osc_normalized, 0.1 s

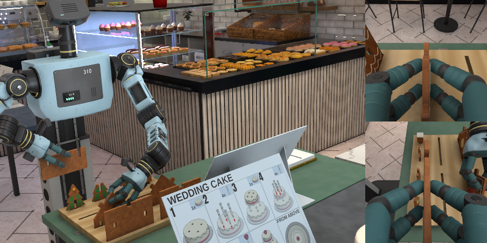R 392 -221 199, -1 77 -64, 100 1 0, 1, tips 19 -8 130, 19 10 130, -19 9 131, -19 -9 130. L 540 -132 62, 0 -85 -53, -100 0 0, 1, tips 19 9 130, 19 -9 131, -19 -9 131, -19 9 130. Base. Camera 1824 -823 736, -76 59 -28, 62 78 -5

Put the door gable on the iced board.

[0.000, 0.000, 0.000, 0.000, 0.000, 0.000, 1.00, 0.000, 0.000, 0.000, 0.000, 0.000, 0.000, 0.000, 0.000, 0.000, 0.000, 0.000, 0.000, 0.001, 0.009, 0.006, 0.000, 0.000, 0.000, 1.00, 0.000, 0.000, 0.000, 0.000, 0.000, 0.000, 0.000, 0.000, 0.000, 0.000, 0.000, 0.000, 0.000, 0.000, 0.000]
